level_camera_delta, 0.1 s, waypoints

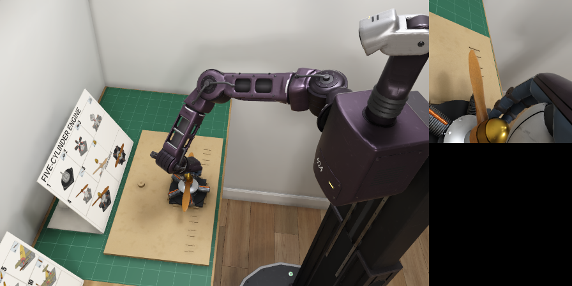R -36 1073 839, -1 100 1, 68 0 73, 24, tips 11 19 104, 20 55 105, 5 56 106, -8 34 54, -18 33 49. Base. Camera 1179, 4 73 68, 100 -5 0

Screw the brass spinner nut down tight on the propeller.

R500500499499560500486t503513497i499495499m500493497r500500498l501500499 B500500500
